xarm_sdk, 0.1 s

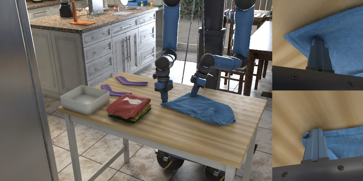R 513 -80 797, 5 10 -99, -91 41 -1, 0. L 364 33 798, 11 -30 -95, 87 49 -6, 0. Base. Camera 1814 457 1505, -80 -44 -41, -47 88 -3
right.set_servo_cartesian([512.9, -79.5, 796.6, -179.5, 6.3, -114.0])
right.set_gripper_position(0)
left.set_servo_cartesian([364.4, 33.4, 798.0, -176.6, 18.0, 120.6])
left.set_gripper_position(0)
base.move(0.0, 0.0, 0.0)

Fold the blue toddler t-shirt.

right.set_servo_cartesian([524.5, -85.8, 796.3, -179.3, 6.3, -114.0])
left.set_servo_cartesian([364.3, 33.6, 796.9, -176.6, 17.9, 120.6])
